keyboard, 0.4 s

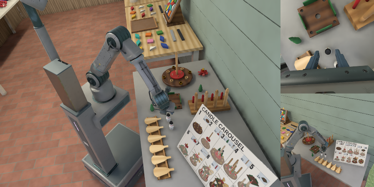R 31 935 834, 15 91 39, 93 0 -36, 45. Base. Camera 1027, -10 67 73, 99 14 0

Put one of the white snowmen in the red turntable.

> a3 f5 s17 i1 q2
